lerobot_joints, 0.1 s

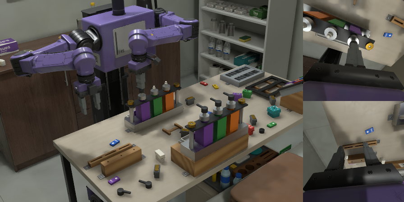R joints 160 94 32 117 -42 -127 74, 400 -420 202, 0 0 -100, 5 100 0, 50. L joints 94 -7 96 83 -47 -118 -43, 386 -149 202, 0 0 -100, 12 -99 0, 0. Torso joints 737. Base. Camera 1576 -1066 926, -68 56 -47, 65 76 -5
{"right_j1.pos": 159.7, "right_j2.pos": 93.7, "right_j3.pos": 31.9, "right_j4.pos": 117.3, "right_j5.pos": -42.3, "right_j6.pos": -127.5, "right_j7.pos": 74.2, "right_grip.pos": 53, "left_j1.pos": 93.8, "left_j2.pos": -6.7, "left_j3.pos": 96.1, "left_j4.pos": 82.6, "left_j5.pos": -47.1, "left_j6.pos": -118.3, "left_j7.pos": -43.5, "left_grip.pos": 0, "t1.pos": 736.8, "forward.pos": 0.0, "left.pos": 0.0, "turn_left.pos": 0.0}

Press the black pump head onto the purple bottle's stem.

{"right_j1.pos": 159.7, "right_j2.pos": 93.7, "right_j3.pos": 31.9, "right_j4.pos": 117.3, "right_j5.pos": -42.3, "right_j6.pos": -127.5, "right_j7.pos": 74.2, "right_grip.pos": 53, "left_j1.pos": 93.4, "left_j2.pos": -6.6, "left_j3.pos": 95.8, "left_j4.pos": 82.8, "left_j5.pos": -47.7, "left_j6.pos": -118.0, "left_j7.pos": -43.6, "left_grip.pos": 0, "t1.pos": 736.8, "forward.pos": 0.0, "left.pos": 0.0, "turn_left.pos": 0.0}
